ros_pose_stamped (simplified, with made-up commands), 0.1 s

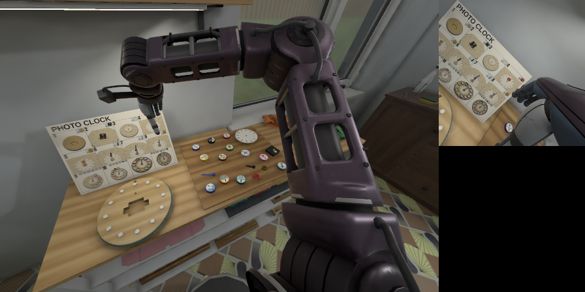R 548 -56 339, -1 0 -100, 100 0 -1, 81, tips 13 -10 103, 18 89 104, 3 90 105, -11 90 102, -24 88 86. Base. Camera 127 -44 584, 64 -37 -68, -50 -87 0
pose: {position: {x: 0.5484, y: -0.0564, z: 0.3388}, orientation: {x: -0.707, y: -0.707, z: 0.001, w: 0.003}}
gripper: {position: 0.0806}
thumb: {thumb_x: 0.0125, thumb_y: -0.0104, thumb_z: 0.1033}
index: {index_x: 0.0178, index_y: 0.0890, index_z: 0.1043}
middle: {middle_x: 0.0033, middle_y: 0.0896, middle_z: 0.1053}
ring: {ring_x: -0.0105, ring_y: 0.0899, ring_z: 0.1022}
little: {little_x: -0.0237, little_y: 0.0878, little_z: 0.0858}
base: {forward: 0.0000, left: 0.0000, turn_left: 0.000}

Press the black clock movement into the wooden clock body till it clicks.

pose: {position: {x: 0.5466, y: -0.0558, z: 0.3399}, orientation: {x: -0.707, y: -0.707, z: 0.000, w: 0.002}}
base: {forward: 0.0338, left: -0.0134, turn_left: -0.051}
